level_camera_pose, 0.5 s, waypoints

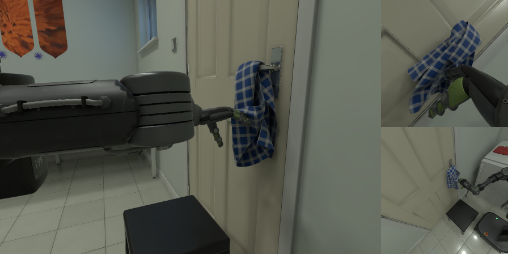R 128 147 640, 60 78 15, 76 -62 19, 83, tips 16 -2 114, 25 100 109, 6 102 115, -11 99 111, -29 95 92. Camera 974, 0 20 98, 100 1 0
R532537410560578515576438519083t500500500i500500500m500500500r500500500l500500500

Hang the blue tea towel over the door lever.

R520538406560578515576438519083t500499500i500501501r500503499l500502498
